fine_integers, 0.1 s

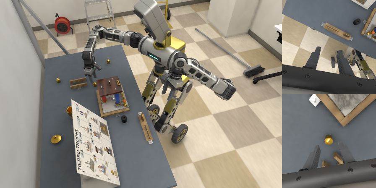R 398 -325 71, 0 0 -100, 87 49 0, 47. L 333 287 293, 29 -9 -95, -29 -96 0, 42. Base. Camera 943 733 1106, -47 -49 -73, -69 72 -4
39844,-32471,7136,15821,27113,41,4655,33336,28725,29320,30294,-4560,4619,4197,0,0,0

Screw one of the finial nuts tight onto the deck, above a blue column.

39906,-32656,5936,15698,27164,-17,4655,33368,28719,29302,30297,-4558,4615,4197,0,2,-1
